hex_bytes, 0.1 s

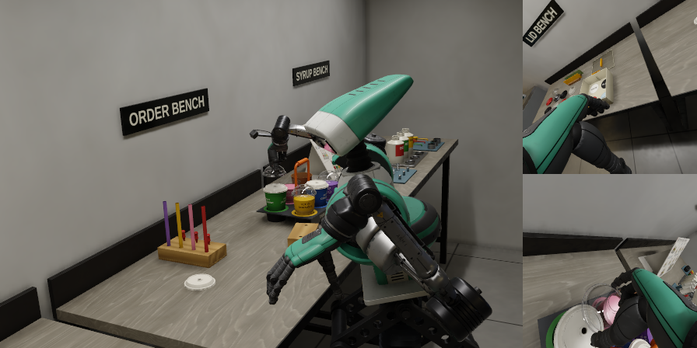R 21 569 2172, -1 100 0, -16 0 99, 58, tips 15 -3 124, 15 98 125, 6 44 69, -10 41 61, -22 40 55. L 58 489 972, 0 100 0, 99 0 -12, 96, tips 15 12 123, 21 -106 124, 4 -106 125, -13 -107 122, -28 -104 102. Base. Camera 751, -1 26 97, 100 5 0

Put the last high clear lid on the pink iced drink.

7358838408107FA8238CD800800800800800800800800800800800800800800800800800800800800800000800800800800800800800800800800800800800800800800800800
